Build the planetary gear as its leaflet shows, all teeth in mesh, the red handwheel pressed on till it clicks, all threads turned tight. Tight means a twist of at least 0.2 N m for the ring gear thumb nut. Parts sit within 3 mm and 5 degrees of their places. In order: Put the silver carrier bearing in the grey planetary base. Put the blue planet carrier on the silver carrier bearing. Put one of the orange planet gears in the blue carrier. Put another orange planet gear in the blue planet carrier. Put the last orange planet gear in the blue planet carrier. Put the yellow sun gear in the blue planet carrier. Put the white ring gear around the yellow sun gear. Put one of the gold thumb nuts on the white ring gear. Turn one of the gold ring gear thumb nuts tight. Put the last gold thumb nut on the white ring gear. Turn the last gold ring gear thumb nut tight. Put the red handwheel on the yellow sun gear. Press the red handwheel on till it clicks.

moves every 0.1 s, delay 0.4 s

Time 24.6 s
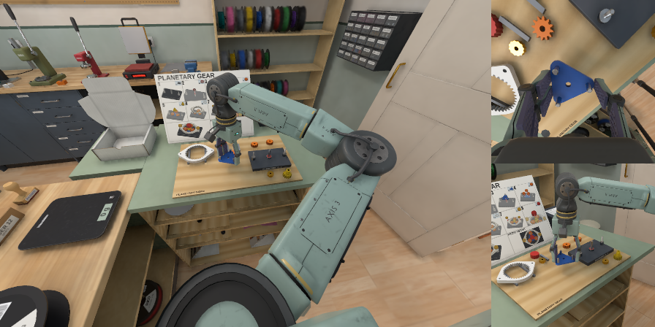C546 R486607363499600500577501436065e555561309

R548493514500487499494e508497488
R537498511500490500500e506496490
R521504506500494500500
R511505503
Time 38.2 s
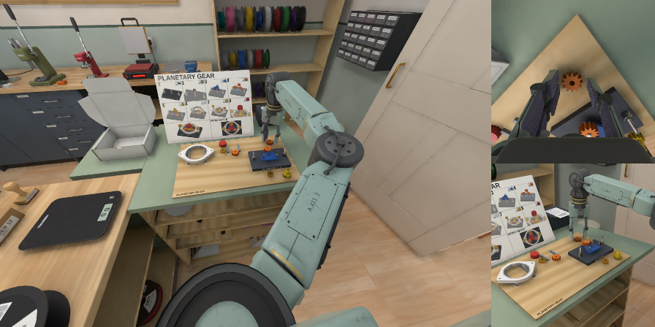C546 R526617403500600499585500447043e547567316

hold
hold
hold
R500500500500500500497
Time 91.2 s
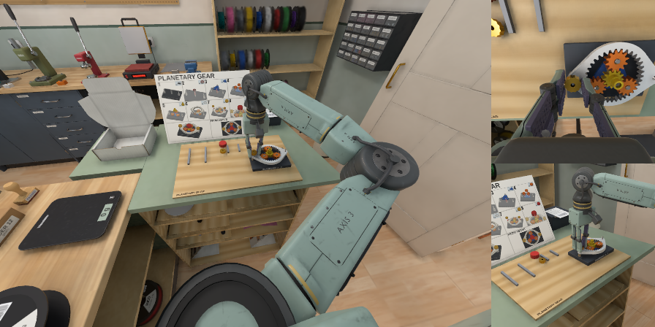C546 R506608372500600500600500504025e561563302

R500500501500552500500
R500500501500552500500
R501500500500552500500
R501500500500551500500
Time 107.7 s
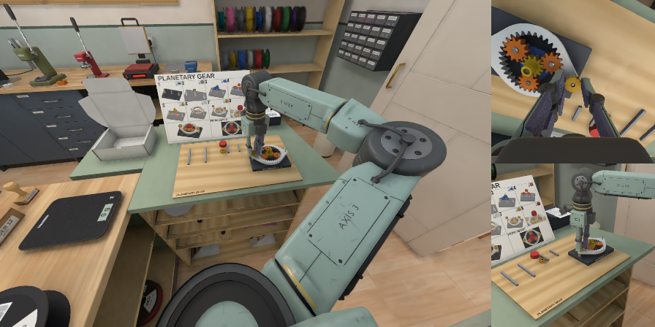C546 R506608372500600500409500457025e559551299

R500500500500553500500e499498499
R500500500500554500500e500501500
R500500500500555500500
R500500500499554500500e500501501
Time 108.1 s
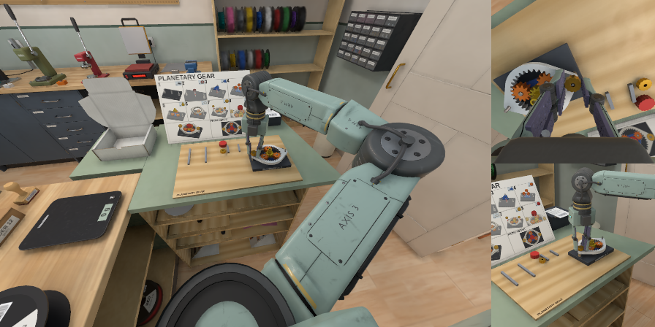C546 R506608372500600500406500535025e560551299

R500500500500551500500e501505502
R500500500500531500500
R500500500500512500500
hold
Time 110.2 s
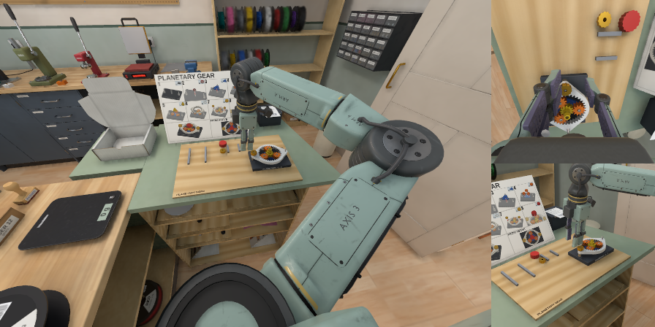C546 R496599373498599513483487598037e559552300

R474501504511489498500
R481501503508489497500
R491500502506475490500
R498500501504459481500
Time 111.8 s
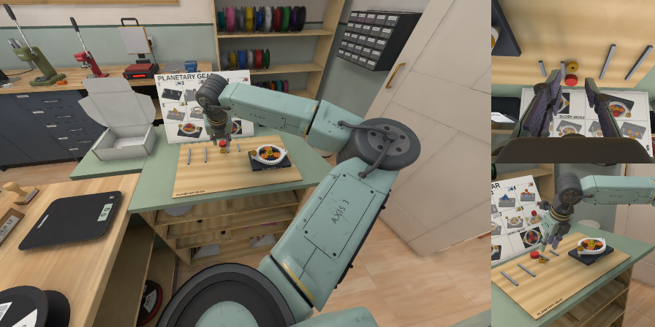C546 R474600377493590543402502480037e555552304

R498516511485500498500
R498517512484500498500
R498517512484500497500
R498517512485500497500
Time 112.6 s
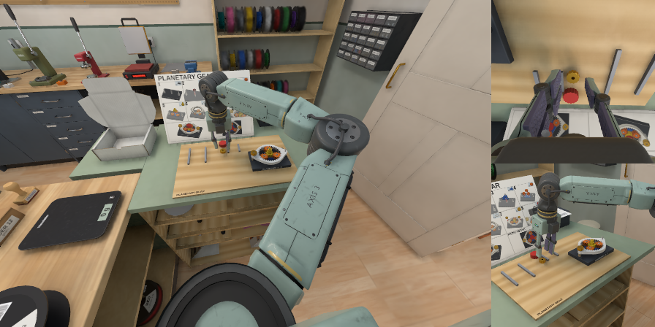C546 R473610384498599513402500480037e542557317

hold
R500500500
hold
R500500500500500500487
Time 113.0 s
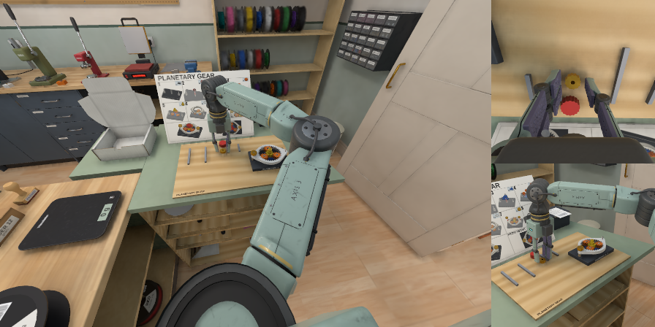C546 R472617386500600500402499480037e536561322

hold
hold
hold
R500497500
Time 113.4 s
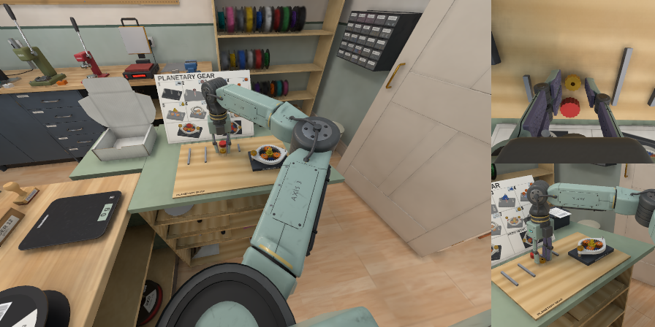C546 R472617386500600500402500480037e536561322

R500485500500500500497
R503472500500499500500
R515470497500494500500
R528475495500488500500
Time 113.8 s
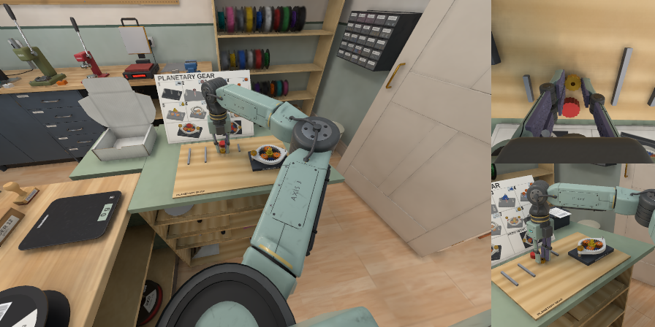C546 R472617386500600500402500480025e536561322

R537484495500483500500
R540492495499481500500
R541496494499482499500
R541496494500482499500
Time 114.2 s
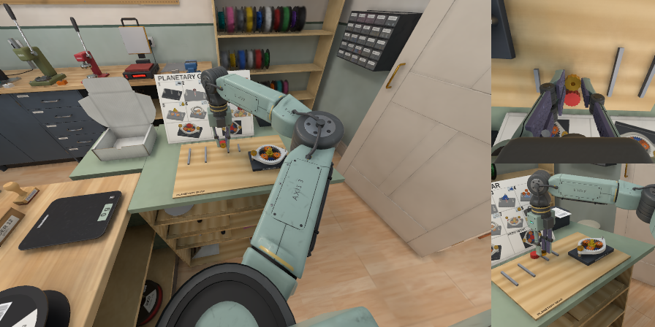C546 R475608386500600500403500476025e537557320

R542496494500481500500
R541497494500481500500
R540496494500481500500
R541496494500481500500
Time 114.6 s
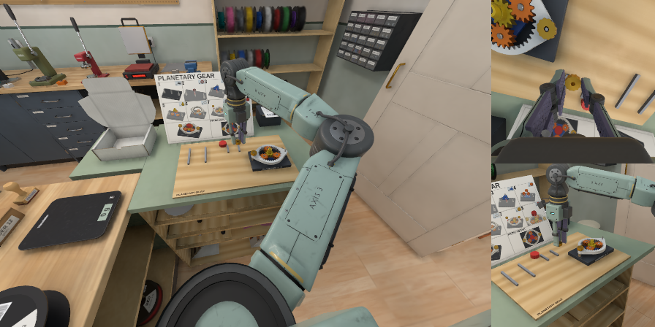C546 R492603384500600500413500452025e547556313

R541496494499482500500
R541496494499481499500
R540496494500481499500
R538497494500483500493e512495481
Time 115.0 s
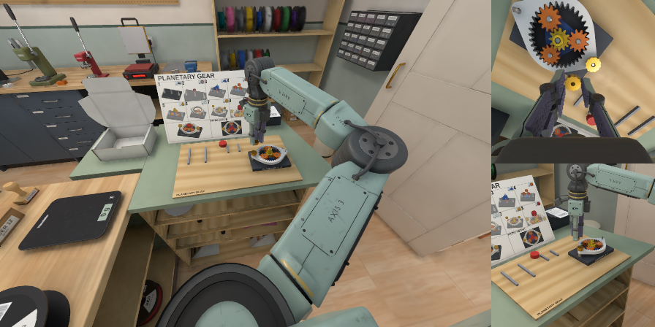C546 R510601381500600500430500428025e557558305

R530502495500487500500e509495485
R518506498500492499500e505500493
R509506499500495499504e503502497
R505503499500497500500
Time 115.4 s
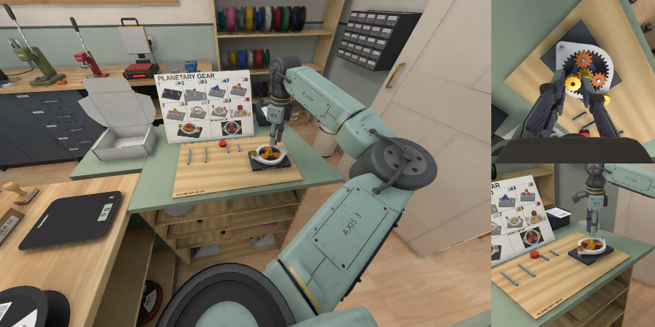C546 R528600379500600500453500412025e563559298

hold
R501500500
hold
hold
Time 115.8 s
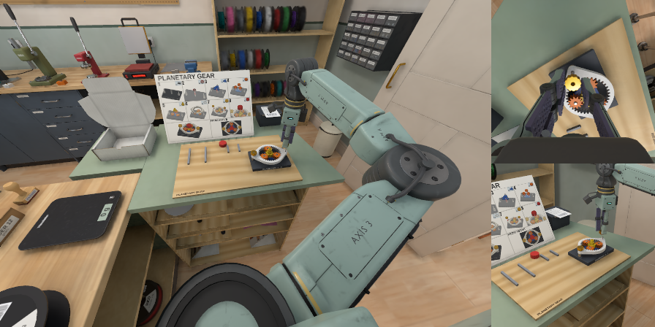C546 R538601377500600500467500406025e566558294

hold
R500504500
R500507500
R501507500
R500506500
R500506499
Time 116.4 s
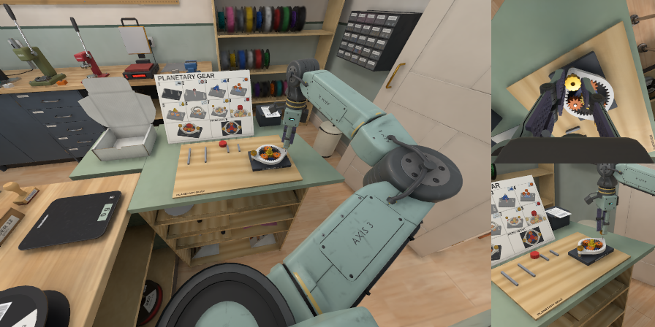C546 R538601377500600500468500405025e567558293

R500505500
R500504500
R500503500
hold
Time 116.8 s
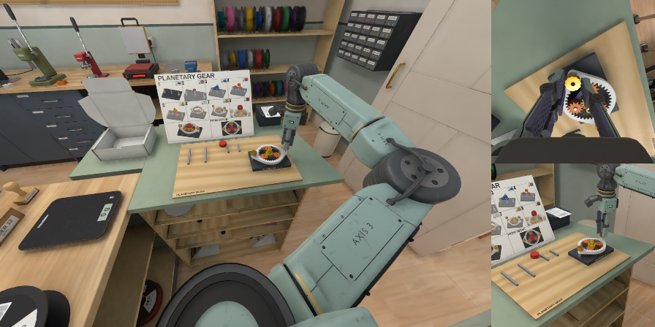C546 R538604377500600500468500405025e567560293

hold
R500501500500523500500
R500501500500546500500
R500501500500554500500
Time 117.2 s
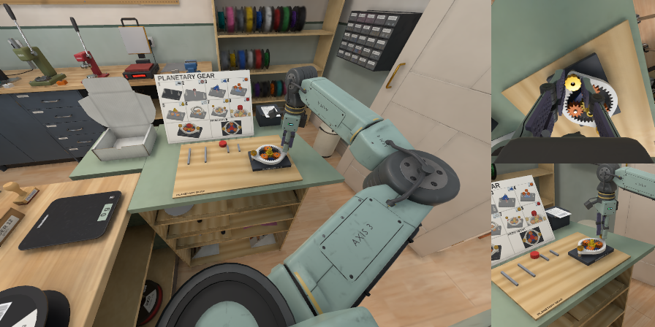C546 R538606377500600500468500405025e568561293

R500501500500555500500
R500501500500554500500
R500501500500553500500
R500501500500554500500
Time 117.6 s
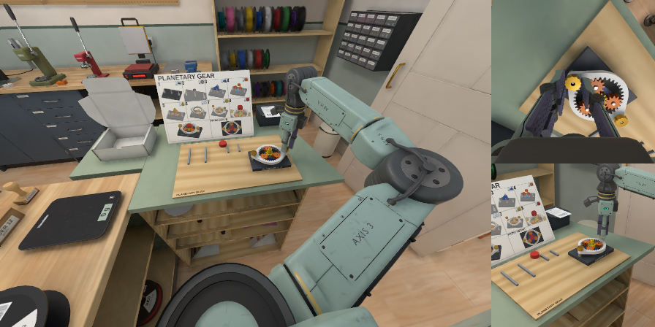C546 R538606377500600500430500428025e567559293

R500501500500554500500
R500501499500555500500
R500501499500554500500
R500501499499555500500
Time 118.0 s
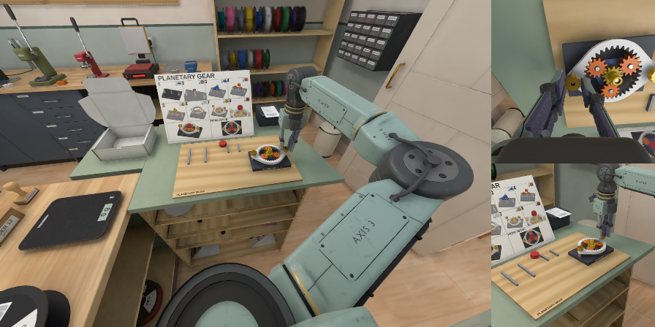C546 R538606377500600500400500502025e567556292

R500501500499555500500e500502501
R500501500500555500500
R500501500500554500500e499498500
R500501500500554500500e501504501
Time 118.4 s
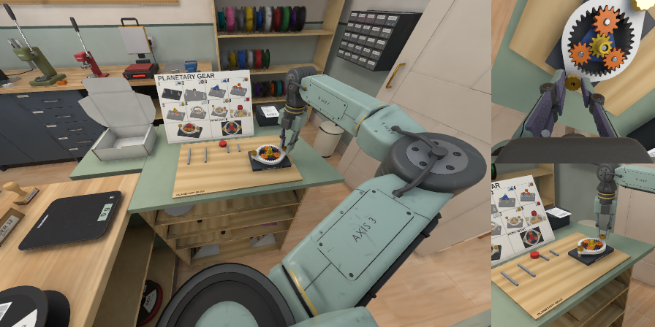C546 R538606377500600500434500576025e565551291

R500501500500555500500
R500501500500555500500
R500501500500550500510
R500501500500531500506
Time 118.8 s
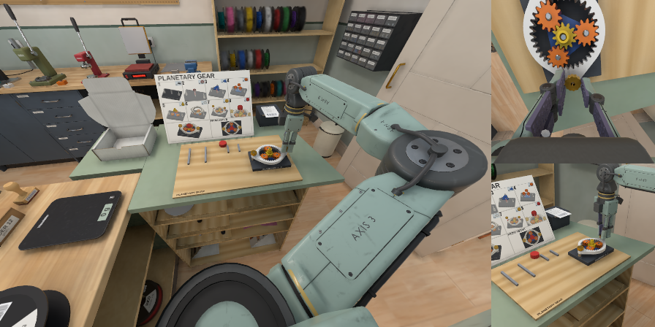C546 R539606377500600500511500599025e565550291

R500500500500511500500
hold
R500500500500496500500
R500500500500477500500
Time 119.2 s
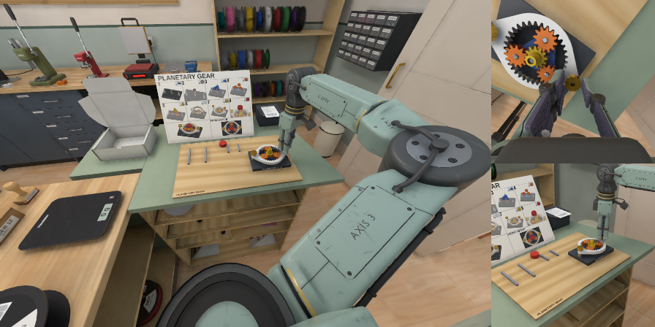C546 R539607377500600500577500564029e564548291

R500500500500458500500
R500500500500449500500
R500500500500448500500e505514502
R499500500500447500500
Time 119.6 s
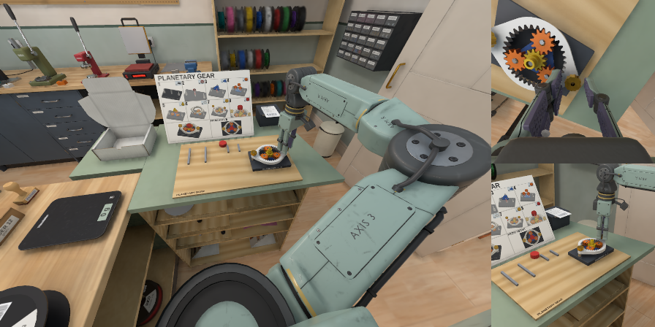C546 R539607377500600500576500565034e564547291

R500501500500448500500
R500501500500448500500
R500500500500448500500
R500500500500449500500
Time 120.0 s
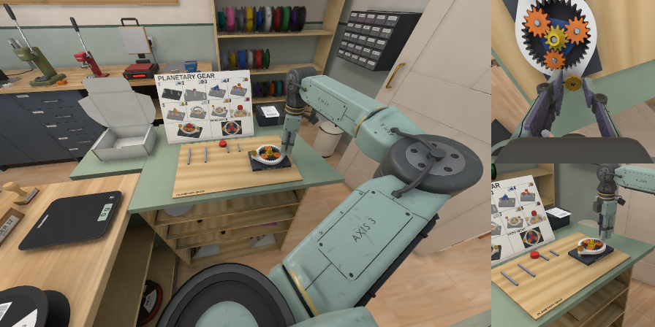C546 R539607377500600500509500600031e566552291

R499501500500449500500
R500501500500448500500
R500500500500448500500
R500500500500449500500
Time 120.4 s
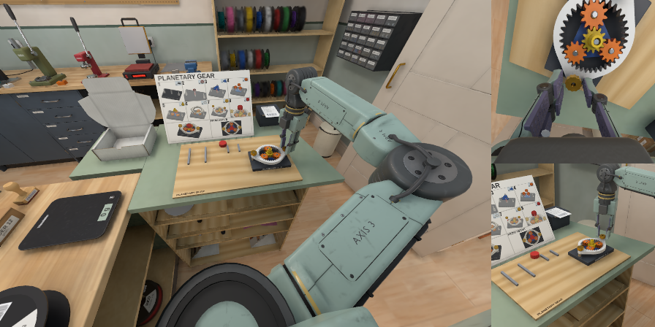C546 R539607377500600500435500576031e567556292

R500501500500447500500
R500500500500447500500
R500500500500449500500
R500501500500448500500
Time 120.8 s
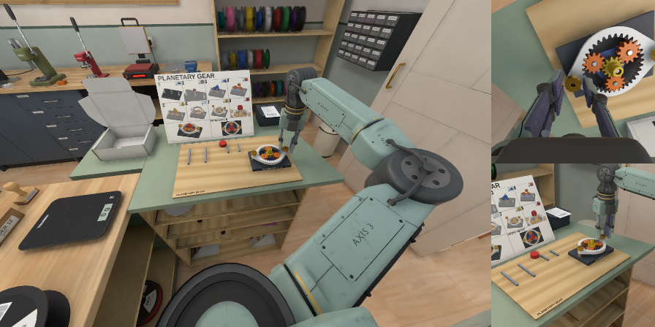C546 R538607377500600500400500508031e568560293

R500501500500448500500e500501500
R500500500500448500500e499495500
R500499500500448500500
R500500500500449500500
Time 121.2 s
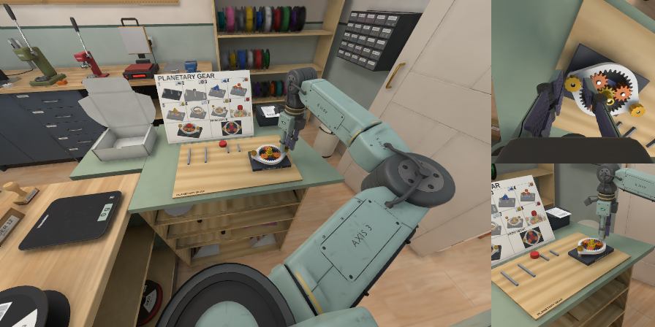C546 R538607377500600500425500434031e568563293

R500501500500447500500
R500500500500448500500e500502501
R500500500500452500500e499492498
R500501500500470500500
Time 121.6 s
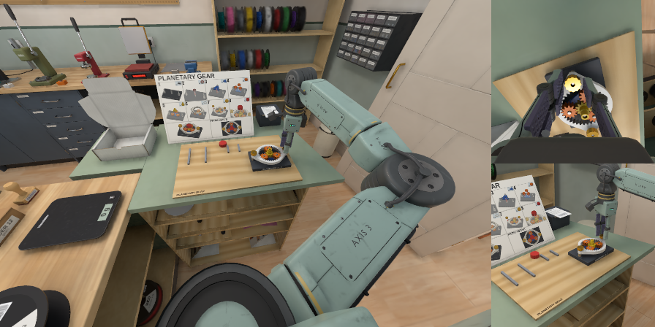C546 R538607377500600500495500400031e568563294

hold
hold
R501500500500500500490
hold
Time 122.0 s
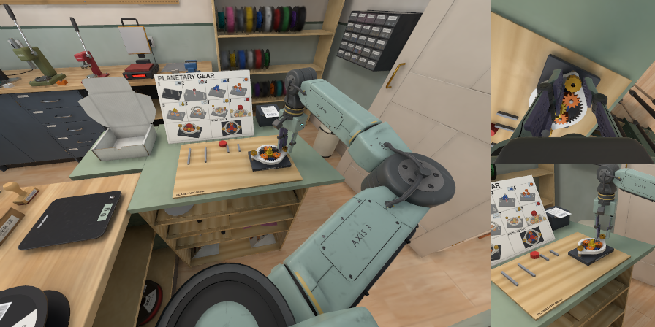C546 R538607377500600500562500422031e568562294

R500500500
hold
hold
R500500500500500500493
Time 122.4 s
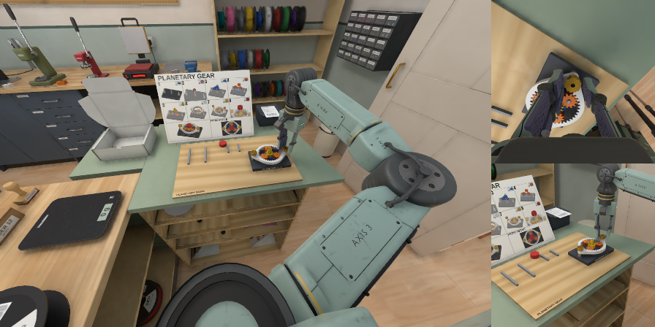C546 R539607377500600500565500424027e568562293

R500500500500500500504
hold
hold
hold
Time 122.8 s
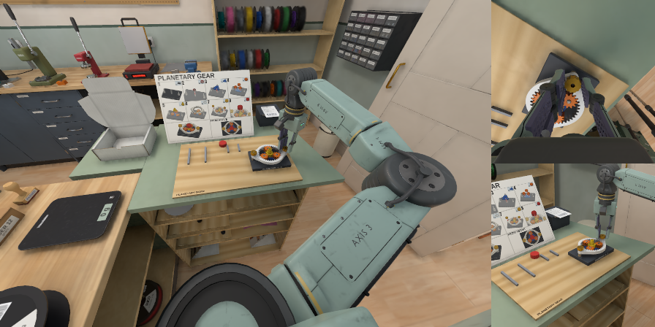C546 R539607377500600500565500424025e568562293

hold
R500500500500522500500
R500500500500544500500
R500500500500551500500
R500500500500552500500
R500500500500552500500
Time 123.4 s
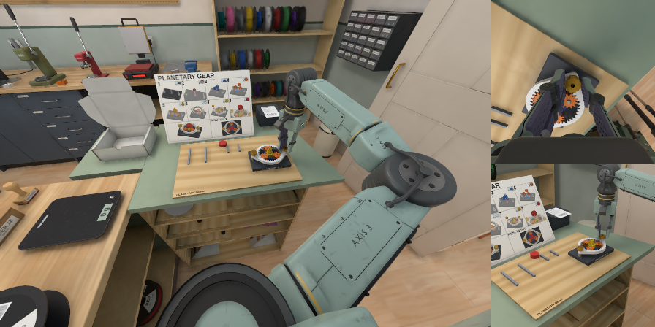C546 R539607377500600500565500424025e568562293

R500500500500552500500
R500500500500551500500
R500500500500552500500
R500500500500552500500
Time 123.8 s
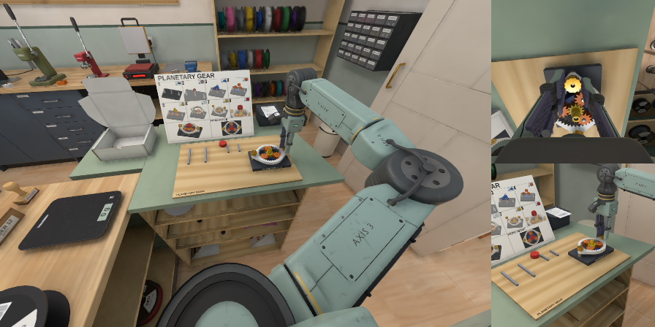C546 R538607377500600500498500400025e567559293

R500500500500553500500
R500500500500553500500
R500500500500552500500
R500500500500551500500e499497500
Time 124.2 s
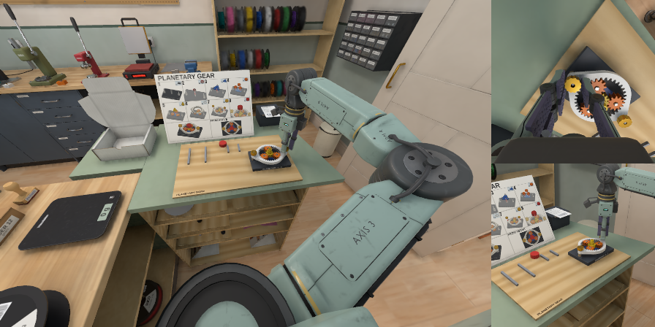C546 R538607377500600500428500431025e567556292

R500500500500552500500
R500500500500552500500
R500500500500552500500e500500500
R500500500500552500500e502506501
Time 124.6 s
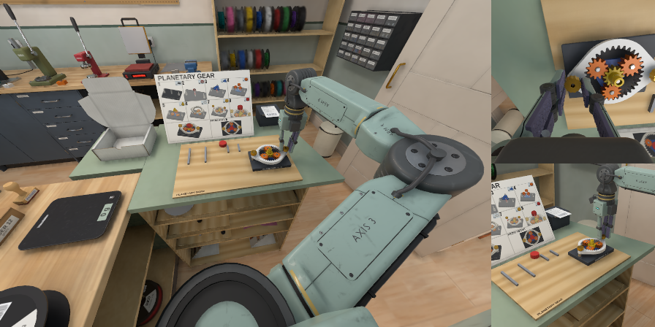C546 R538607377500600500400500504025e566551291

R500500500500552500500
R500500500500552500500e500500500
R500500500500551500500e502505500
R500500500500553500500
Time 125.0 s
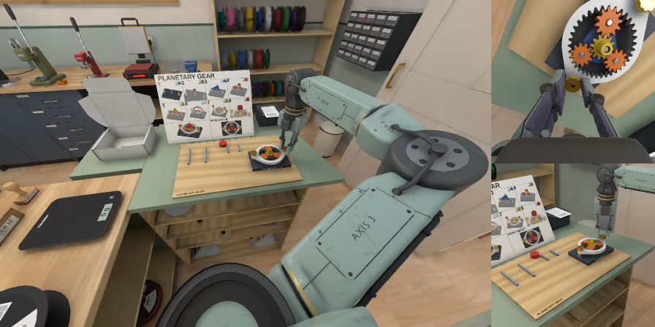C546 R538608377500600500433500574025e565550291

R500500500500552500500
R500500500500552500500
R500500500500549500510
R500500500500530500506
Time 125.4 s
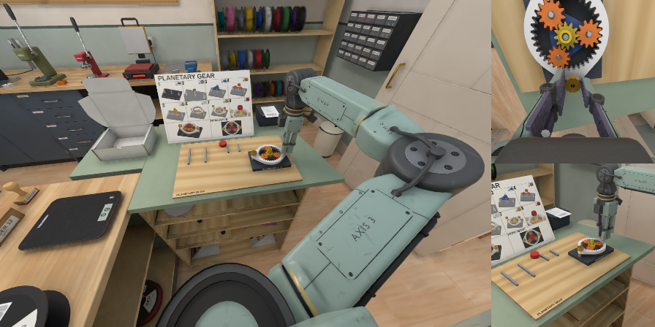C546 R538608377500600500506500600025e565551291

R500499500500510500500
hold
R500500500500496500500
R500500500500477500500
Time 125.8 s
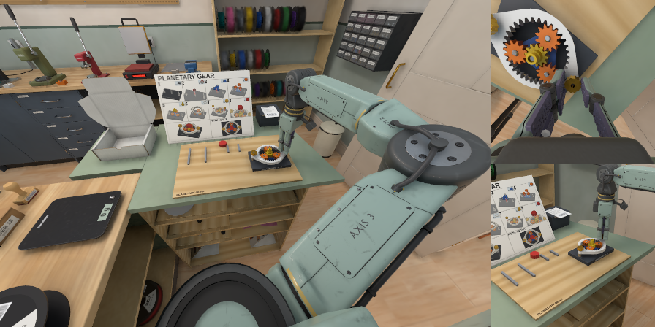C546 R538608377500600500574500567026e564547291

R500500500500458500500
R500500499500450500500
R500501499500449500500
R500500500500447500500
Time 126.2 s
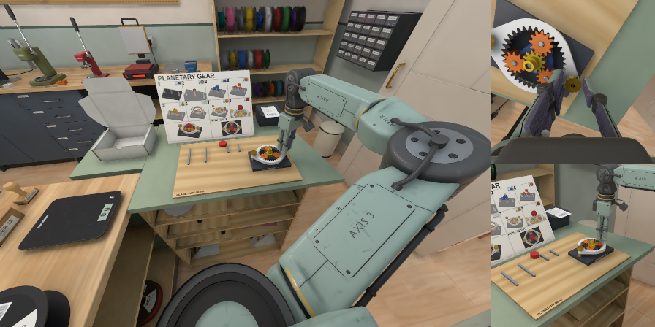C546 R538607377500600500578500562031e563546291

R500500501500448500500
R500500500500447500500
R500500500500448500500
R500500500500448500500
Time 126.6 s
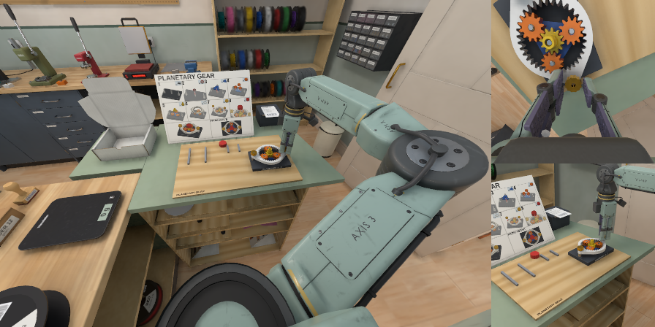C546 R538607377500600500519500598031e565550291

R500501500500448500500
R500501500500447500500
R500500500500448500500
R500499500500447500500
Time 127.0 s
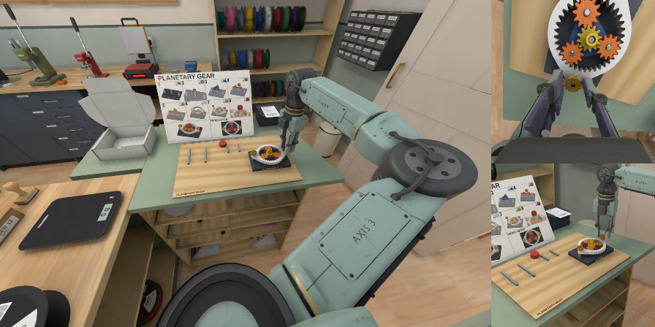C546 R539607377500600500443500582031e566555292

R500500500500447500500e502511502
R500500500500449500500
R500501500500448500500
R500500500500448500500
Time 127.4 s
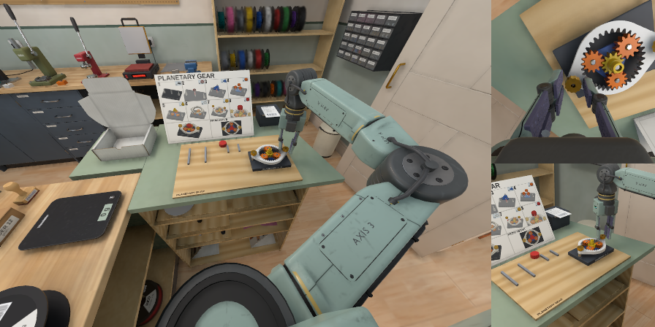C546 R539608377500600500402500518031e567558292

R500500500500448500500
R500500500500449500500
R500500500500448500500e499496500
R500500500500448500500
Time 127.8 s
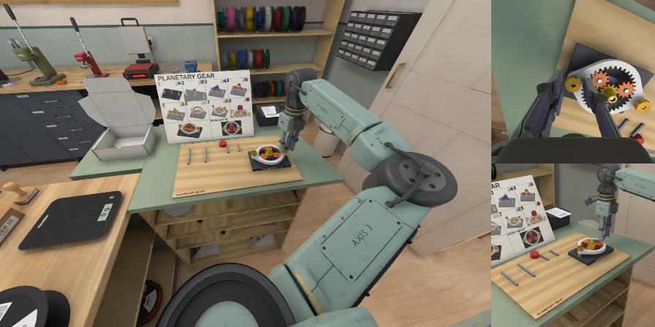C546 R539608377500600500419500442031e568562293

R500500500500447500500
R500500500500447500500
R500500500500451500500
R500500500500471500500
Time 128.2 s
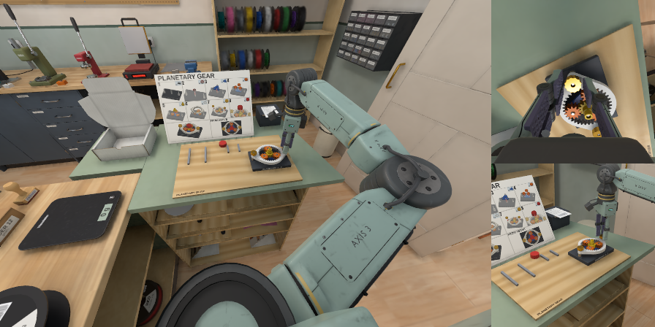C546 R538608377500600500484500401031e568563294

R500500500500490500500
hold
R500500500500500500490
hold
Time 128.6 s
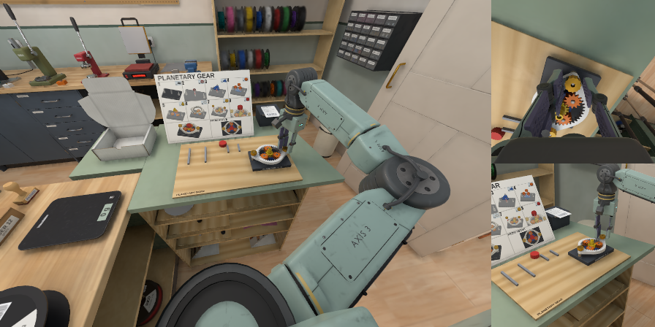C546 R538607377500600500559500419031e568565294

hold
hold
hold
R500500500500500500493
